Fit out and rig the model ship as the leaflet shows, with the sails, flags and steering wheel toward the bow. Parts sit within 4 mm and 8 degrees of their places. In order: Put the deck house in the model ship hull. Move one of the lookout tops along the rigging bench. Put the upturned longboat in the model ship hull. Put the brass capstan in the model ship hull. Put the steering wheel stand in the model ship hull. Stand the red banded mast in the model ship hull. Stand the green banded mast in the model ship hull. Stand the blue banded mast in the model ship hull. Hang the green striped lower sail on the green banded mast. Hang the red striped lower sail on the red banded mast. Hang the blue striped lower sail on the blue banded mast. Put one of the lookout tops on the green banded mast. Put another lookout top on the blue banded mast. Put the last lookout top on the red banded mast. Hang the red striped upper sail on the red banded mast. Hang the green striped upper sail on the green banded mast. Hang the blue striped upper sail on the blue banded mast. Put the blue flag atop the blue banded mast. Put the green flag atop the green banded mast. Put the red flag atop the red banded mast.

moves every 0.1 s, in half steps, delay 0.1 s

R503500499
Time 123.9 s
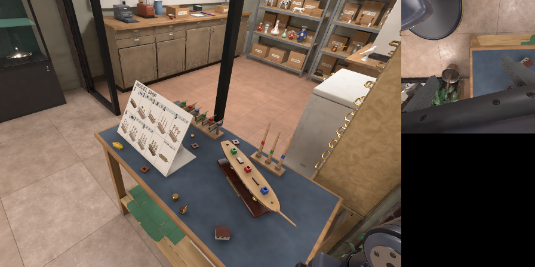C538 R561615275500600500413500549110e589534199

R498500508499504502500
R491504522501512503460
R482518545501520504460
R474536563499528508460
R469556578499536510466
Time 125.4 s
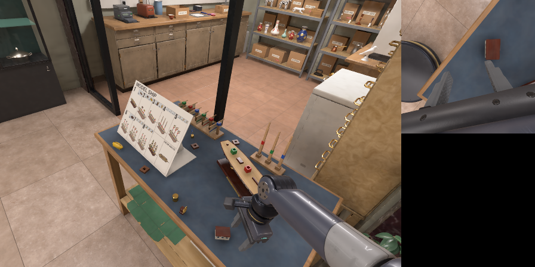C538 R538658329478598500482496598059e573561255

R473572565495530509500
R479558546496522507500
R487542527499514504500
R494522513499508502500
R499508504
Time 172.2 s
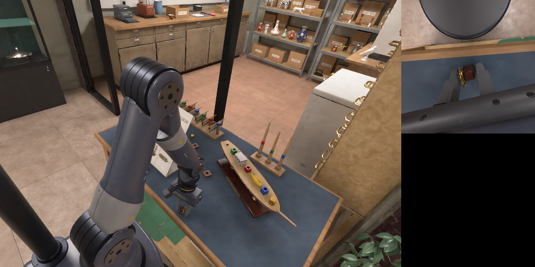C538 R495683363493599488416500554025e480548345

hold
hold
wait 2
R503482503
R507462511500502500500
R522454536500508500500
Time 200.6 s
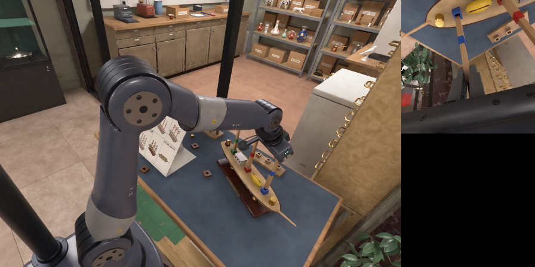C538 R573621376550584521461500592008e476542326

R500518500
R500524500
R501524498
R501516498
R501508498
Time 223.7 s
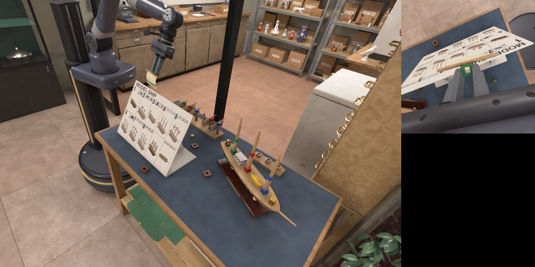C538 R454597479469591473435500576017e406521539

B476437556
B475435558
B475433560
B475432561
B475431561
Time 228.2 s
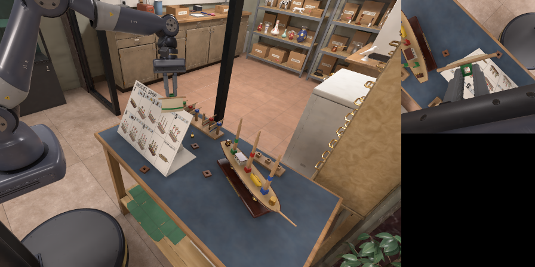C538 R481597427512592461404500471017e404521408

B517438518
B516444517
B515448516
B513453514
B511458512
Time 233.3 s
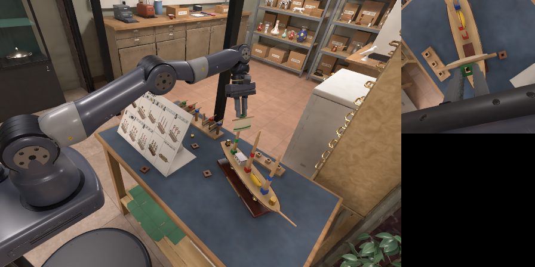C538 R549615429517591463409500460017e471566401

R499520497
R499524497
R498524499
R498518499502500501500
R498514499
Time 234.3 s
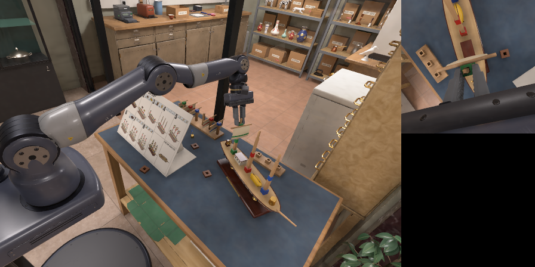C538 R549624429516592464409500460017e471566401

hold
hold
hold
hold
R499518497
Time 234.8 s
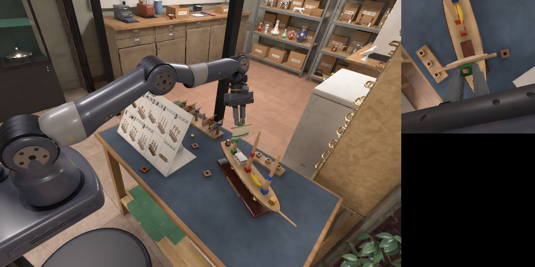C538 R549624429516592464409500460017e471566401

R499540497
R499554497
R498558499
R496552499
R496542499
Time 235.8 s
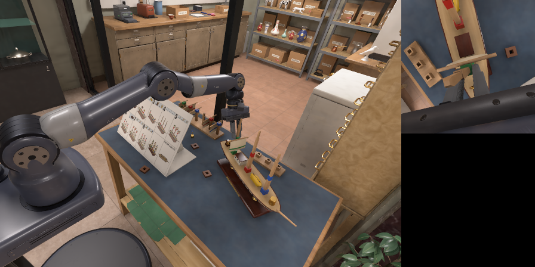C538 R549641429517592464409501460017e472571402

hold
hold
hold
R497506497499500502517
hold
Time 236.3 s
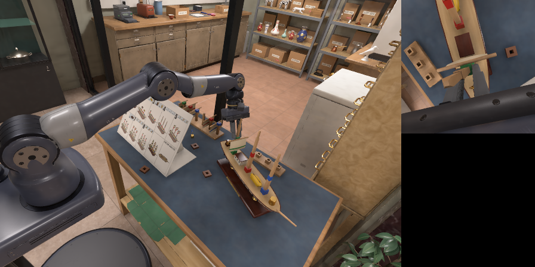C538 R549642429517592464409501460017e472571402

hold
hold
hold
hold
R500488500
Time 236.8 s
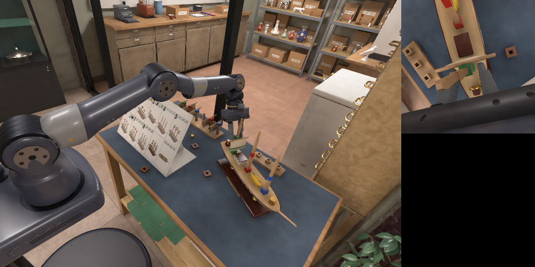C538 R548643429516592463409500460034e472572402

R500470500
R498444499
R499418497
R499402497
R499396497
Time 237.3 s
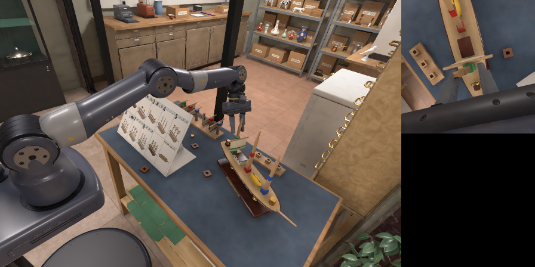C538 R549631429516592463409500459034e471568401

R496410499
R497436497
R492460493500500500506
R483478488
R468486481
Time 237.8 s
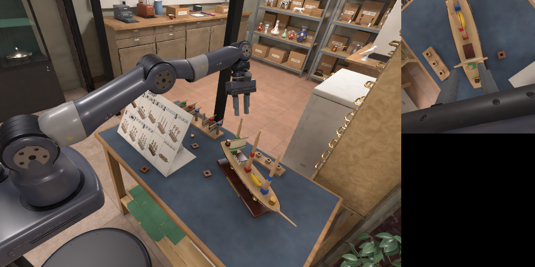C538 R548611429516592464409500459034e470564401

R455492475
R449496469
R445500468
R452504472
R465510478
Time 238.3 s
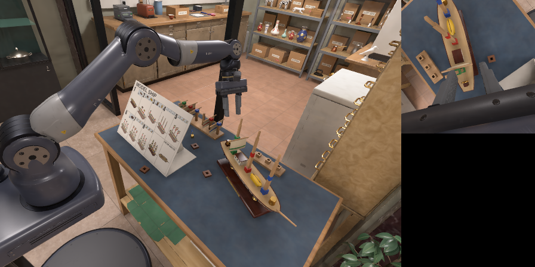C538 R536610422517592464409501459040e460541394

R480510485
hold
hold
R498500499
hold
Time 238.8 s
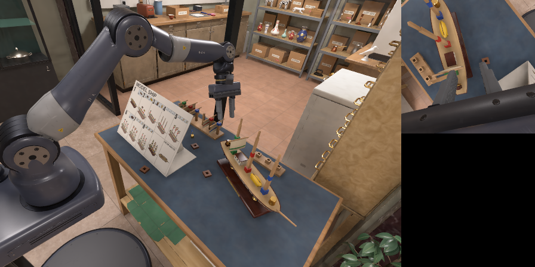C538 R531611419517592464409500459040e457536392

hold
R499498497
B499503498
B497507494
B495512489
B493517485
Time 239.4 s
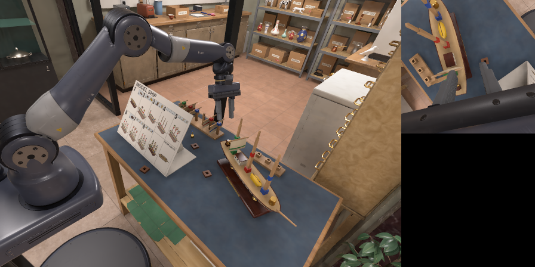C538 R530612418516592463408500461040e456536392

B491522481
B490527477
B489531472
B487535468
B485540465
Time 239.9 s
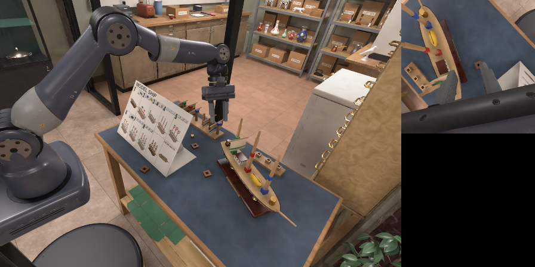C538 R523612412513592462405500469040e448536393

B483544462
B482548458
B481552454
B480555452
B479558449
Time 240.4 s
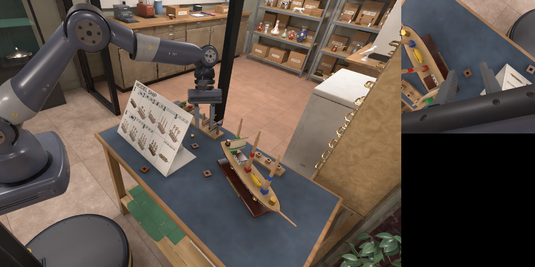C538 R509612403507592461401500484040e432536395

B479561447
B478563445
B477565443
B476567441
B476568441
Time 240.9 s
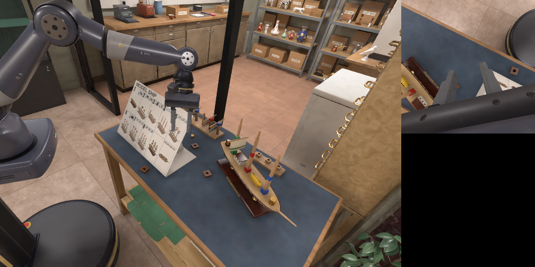C538 R487612395498592460400500505040e411536403

B476569440
B476570438
B476570439
B476570439
B476569439
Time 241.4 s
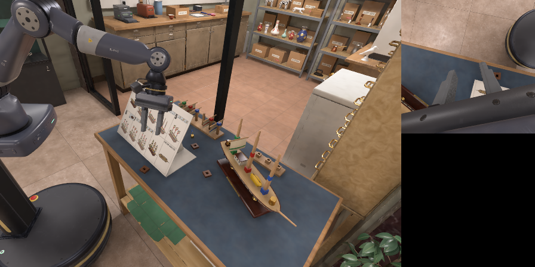C538 R463612391489592462404500528040e390536416

B476569440
B477567442
B477566442
B477563444
B478561447
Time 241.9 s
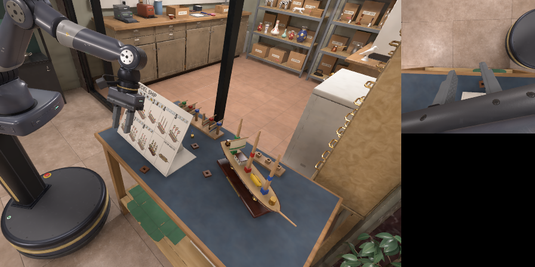C538 R438611393481592465412500548040e373536434

B479560448
B480556451
B481552454
B482548457
B484545460
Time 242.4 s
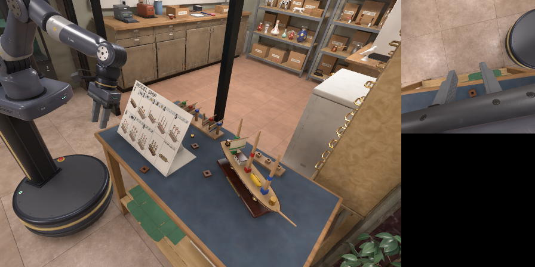C538 R419611398475592469423500564040e362536451

B485541463
B486537468
B487533472
B489528475
B491523479
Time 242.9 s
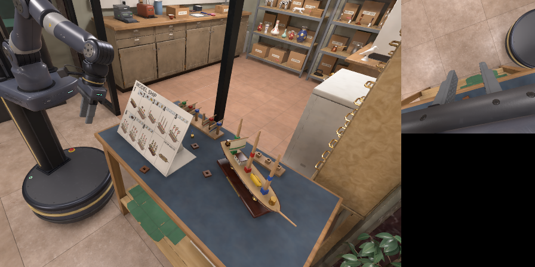C538 R406611404471592473432500573040e357536464

B493518484
B495513488
B497509492
hold
B501506497
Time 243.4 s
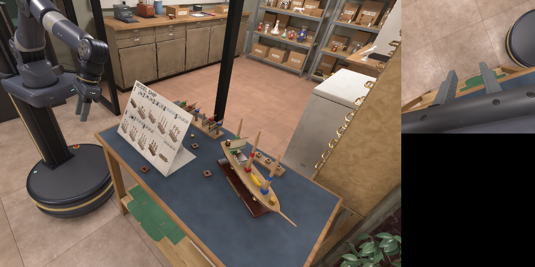C538 R402611406470592474435500576040e355536470

B505514492
B510526485
B515537479
B519546475
B522552471
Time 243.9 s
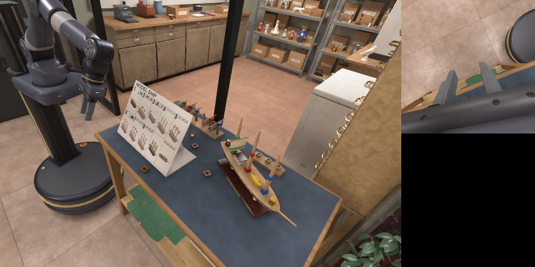C538 R406612409469592476439500580040e361536474

B523557468
B524559466
B524559466
B524557467
B522552470
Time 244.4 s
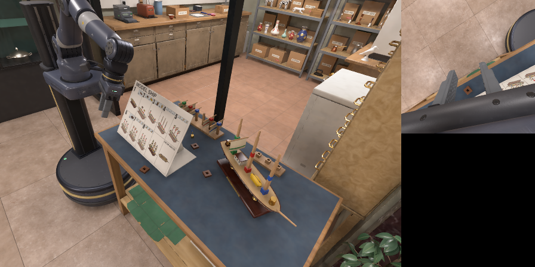C538 R419612415466592480450500586040e382536485

B519547474
B515538479
B511528484
B507517490
hold
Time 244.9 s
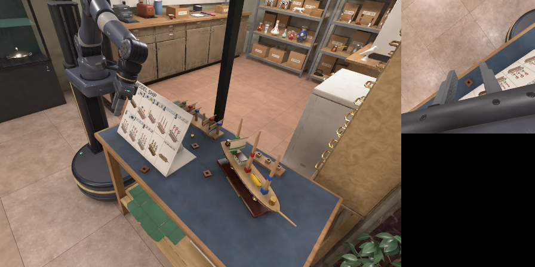C538 R428611419464592483457500590040e398536492

hold
hold
hold
hold
hold
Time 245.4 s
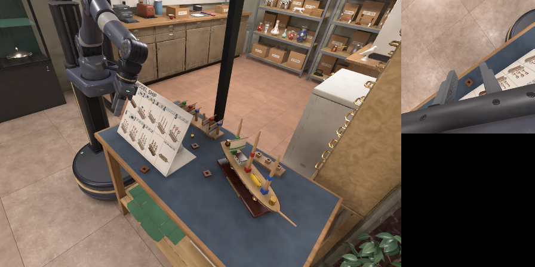C538 R428612418464592483457500590040e399536492

hold
R508490515501504498500
R521484534501510498500
R538484560499520496500
R551488583500528494500
R563494600500532494500
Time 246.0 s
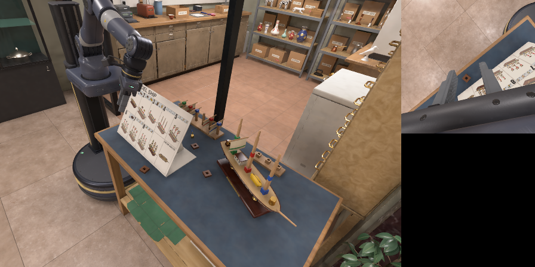C538 R433609425464592486465501594040e401534495

R567500605500534494500
R569506608501536496500
R570508610501536496500
R570514608501536496500
R567516607501536496500
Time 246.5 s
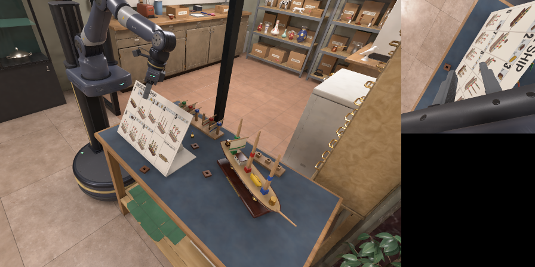C538 R451610454466594497496502600040e409532506

R569520608503536497500
R569524608503536497500
R567530605503536499500
R565534605502536501500
R564538602502534501500
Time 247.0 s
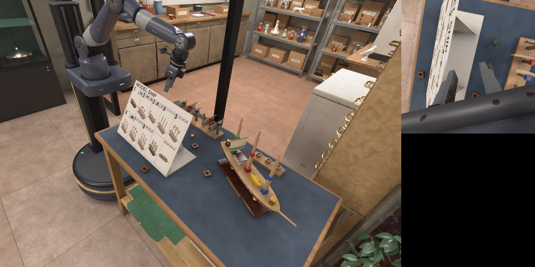C538 R470616483469595509530501596040e418536515

R563544600502534501500
R561554597504534501500
R557562592504532501500
R553574584502528501500
R547586576501524503500
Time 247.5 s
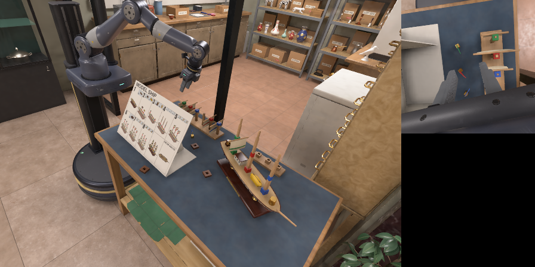C538 R488630510471594520558500582040e430547522

R532590556501518503500
R522588536502514501500
R509568518
R502548507501502498500
R499522502
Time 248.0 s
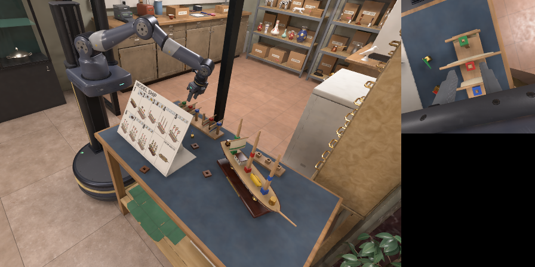C538 R497653523473593526570501572040e439563526

R498506499
hold
hold
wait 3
R496496499
hold
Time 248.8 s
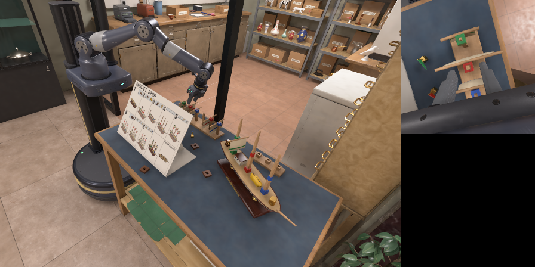C538 R497656523473593526570500572040e440564526

hold
hold
R497520501
R496542501
R496544501
R497532501500502500500
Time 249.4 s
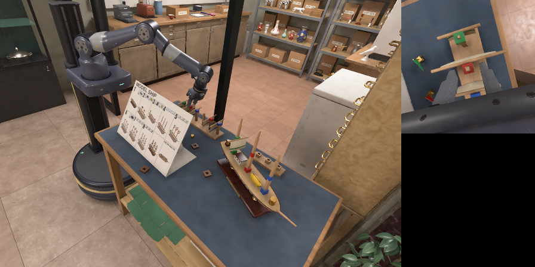C538 R497662523473593526570500572040e441567526

R497516501
hold
hold
R498498499500500500460
hold
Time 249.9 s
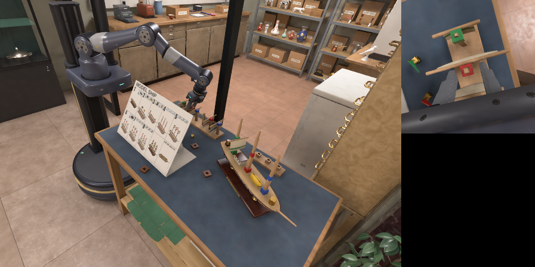C538 R497665523473593526570500571040e442570526

hold
hold
hold
hold
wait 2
R498476499
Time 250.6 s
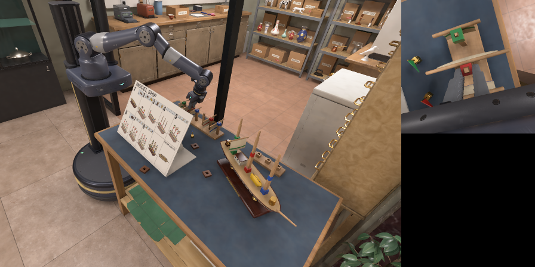C538 R497665523473593526570501571017e442570526

R496450501501498498500
R489418503501494498500
R473398504499486497500
R447390508497472497500
R420396514497456497500
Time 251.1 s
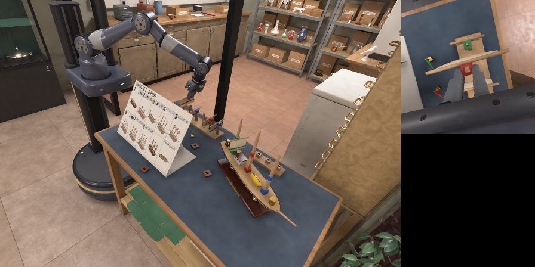C538 R493647524473593523565499576017e437557527

R399412520497444497500
R386428522498436499500
R375448523497432501500
R371466524498428506500
R368490525499426508500
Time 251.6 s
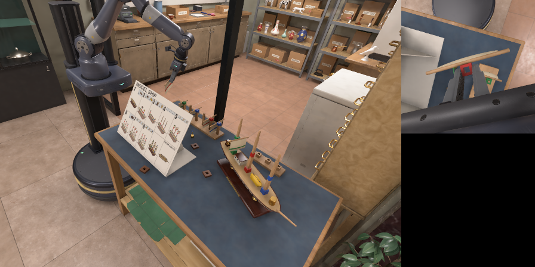C538 R464628530467594504514501599017e417527537

R373516523499430510500
R393546519499442510500
R420566514499458508500
R453566508500476506500
R482548503501490503500
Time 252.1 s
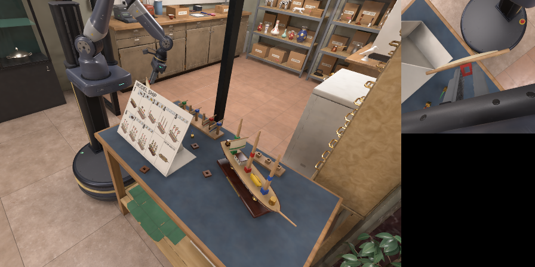C538 R436638535463592484462501592017e406517545

R494526498
hold
R498498499500500500500
hold
B500499500
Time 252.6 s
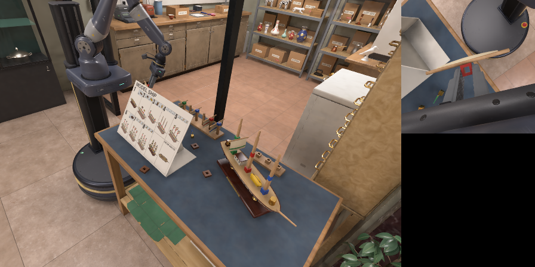C538 R435642535463591484460500591017e410520546

B498494503
B494484509
B489472516
R494498498 B485461521
B482453526
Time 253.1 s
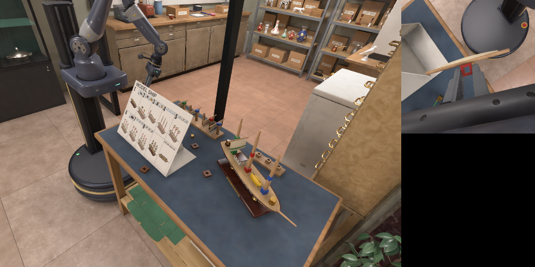C538 R428642534463591482456500590017e404520544

B481447529
B479442532
B479441533
B478440534
B479443532
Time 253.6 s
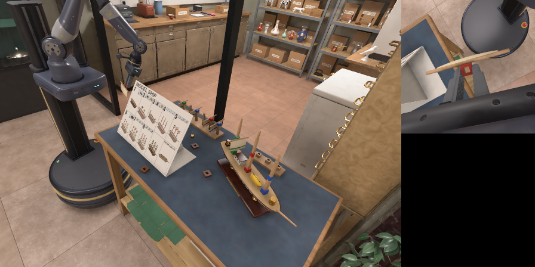C538 R401642529466591478446500584017e377520537

B481447529
B483454525
B486464520
B490474515
B495485509
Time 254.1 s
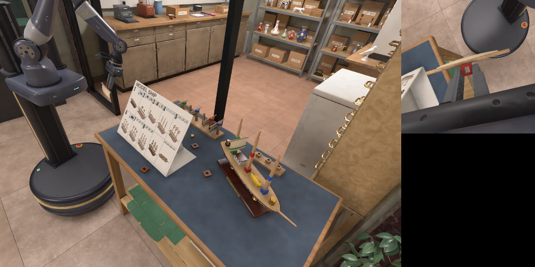C538 R380642522468591475438500579017e354520527

B498494504
B501497502
B503494505
B506489508
B507485511
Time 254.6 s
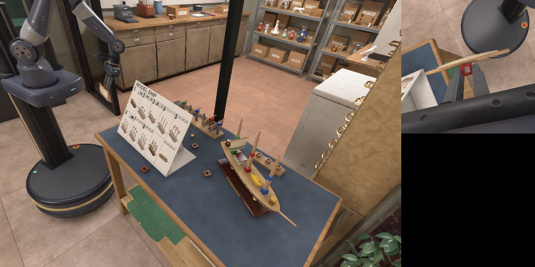C538 R378642521468591474437500577017e351520525

B509481514
B511477517
B513474520
B515470523
B517467525
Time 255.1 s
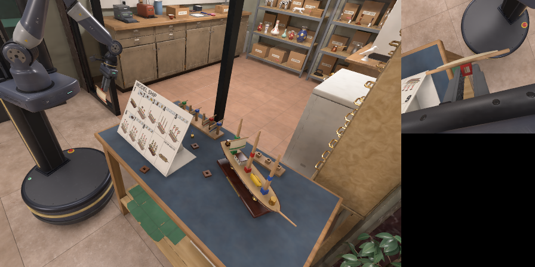C538 R377642513470591472432500573017e350520516

B519463528
B520461530
B521457532
B523455534
B525452537
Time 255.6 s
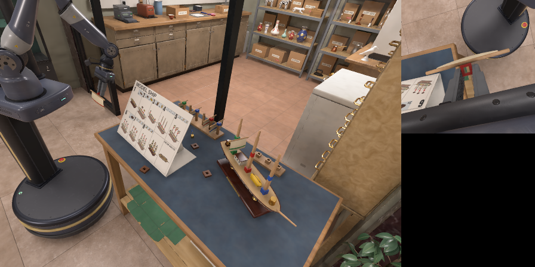C538 R377642500473591469424500565017e349520500

B527449540
B527447541
B529444543
B530442544
B531441545
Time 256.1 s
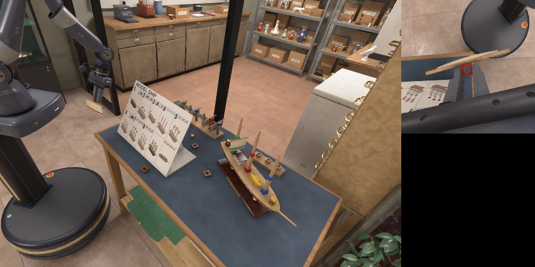C538 R379642481479591465415500553017e352520478

B532439547
B533437548
B534436549
B534436550
B535434551
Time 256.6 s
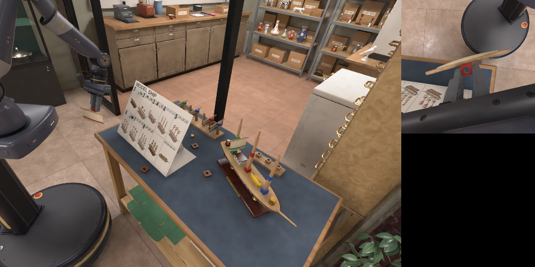C538 R386642461485591462407500536017e359520453

B535434551
B536433552
B536433552
B535434551
B535434551
